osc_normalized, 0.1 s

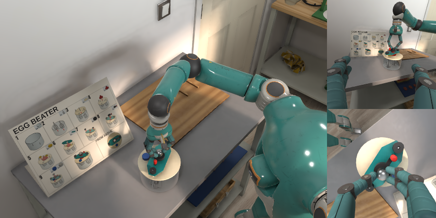R 485 -146 165, 0 0 -100, 99 16 0, 17, tips 0 -18 145, 12 17 147, -12 17 146. L 453 196 199, 36 -93 -7, -93 -37 0, 126, tips 0 75 145, 12 -74 147, -12 -74 147. Base. Camera 574 609 1170, -9 -69 -72, -99 14 0

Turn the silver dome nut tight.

[0.001, 0.003, -0.001, 0.007, -0.002, -0.345, 0.96, 0.000, 0.009, -0.002, 0.000, 0.000, 0.000, 0.000, 0.000, 0.000, 0.000, 0.000, 0.000, 0.000, 0.000, 0.000, -1.00, 0.000, 0.000, 0.000, 0.000, 0.000, 0.000, 0.000, 0.000, 0.000, 0.000, 0.000, 0.000]
